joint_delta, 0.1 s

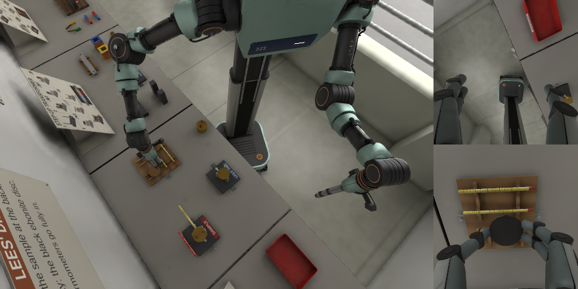R joints -32 64 88 65 -57 -31, 280 -563 81, 0 0 -100, 87 50 0, 51, tips 0 -35 145, 12 34 147, -12 34 147. L joints 45 -15 69 -12 -115 96, 610 116 308, 0 0 -100, 0 -100 0, 126, tips 0 75 145, 12 -74 147, -12 -74 147. Torso joints 931. Base. Camera 684 -333 1084, -39 7 -92, 19 98 0

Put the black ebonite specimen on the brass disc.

R532463580432427580485t500509499i500493499m500493499 L499499501499499500500 B500500500
